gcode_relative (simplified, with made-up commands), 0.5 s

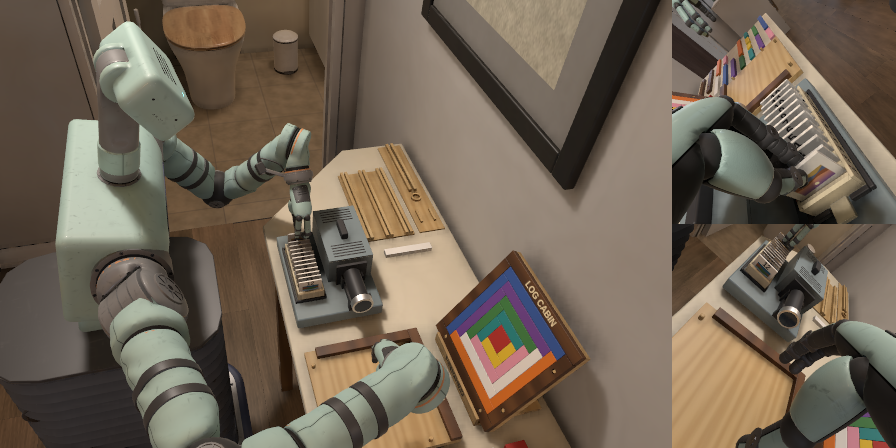R 442 -350 172, 0 0 -100, 18 98 0, 68, tips 13 -1 104, 18 80 105, 4 79 105. L 395 81 102, -5 -7 -100, -9 99 -7, 0, tips 13 -33 104, 18 -44 106, 3 -45 105. Base. Camera 206 -782 1013, 22 67 -71, 96 -26 5

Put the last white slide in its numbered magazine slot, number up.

T1 G91 G1 X0.0 Y0.0 Z0.0 A0.0 B0.0 C0.0 S68.5
T2 G91 G1 X-1.4 Y0.1 Z-3.3 A-0.2 B-1.3 C0.0 S0.0
T2 M100 (thumb) 0.3 1.6 0.4
